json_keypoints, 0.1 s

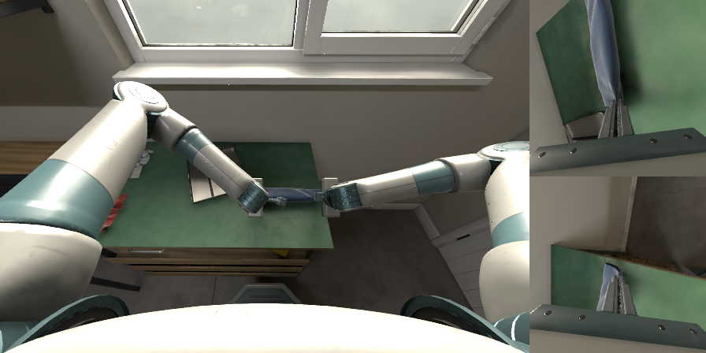R 513 -222 49, 50 0 -86, -86 0 -50, 3. L 511 29 52, 50 -1 -86, -86 0 -50, 4. Base. Head 0 52. Camera 131 -2 689, 61 0 -79, 0 -100 0
{"right": {"points": [453.0, -221.5, 152.5, 523.1, -221.9, 54.5, 503.5, -221.9, 43.1]}, "left": {"points": [450.0, 30.0, 155.5, 500.2, 29.1, 45.9, 520.8, 29.0, 57.9]}, "base": [0.0, 0.0, 0.000], "head": [0.001, 0.908]}

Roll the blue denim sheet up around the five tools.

{"right": {"points": [444.9, -221.3, 141.4, 513.9, -221.8, 42.8, 496.5, -221.7, 32.6]}, "left": {"points": [442.9, 30.2, 143.6, 494.5, 29.2, 34.8, 512.4, 29.1, 45.3]}, "base": [0.0, 0.1, 0.000], "head": [0.004, 0.907]}
